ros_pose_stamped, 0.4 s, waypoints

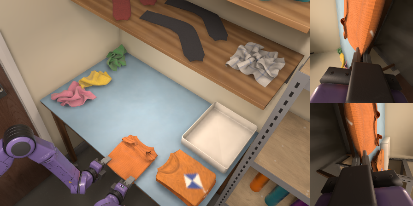R 578 -64 17, 87 15 -46, 47 -1 88, 10. L 581 93 16, 87 15 -46, -47 1 -88, 11. Base. Camera 216 -435 1189, 52 38 -76, 63 -78 4
right_pose: {position: {x: 0.5782, y: -0.0636, z: 0.0167}, orientation: {x: 0.579, y: 0.629, z: 0.413, w: 0.315}}
right_gripper: {position: 0.0098}
left_pose: {position: {x: 0.5814, y: 0.0930, z: 0.0164}, orientation: {x: -0.629, y: 0.579, z: -0.317, w: 0.411}}
left_gripper: {position: 0.0107}
base: {forward: 0.0000, left: 0.0000, turn_left: 0.000}

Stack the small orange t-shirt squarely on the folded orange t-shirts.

right_pose: {position: {x: 0.5784, y: -0.0635, z: 0.0234}, orientation: {x: 0.580, y: 0.631, z: 0.409, w: 0.313}}
right_gripper: {position: 0.0045}
left_pose: {position: {x: 0.5822, y: 0.0930, z: 0.0230}, orientation: {x: -0.629, y: 0.581, z: -0.314, w: 0.411}}
left_gripper: {position: 0.0053}
base: {forward: -0.0002, left: 0.0000, turn_left: 0.000}
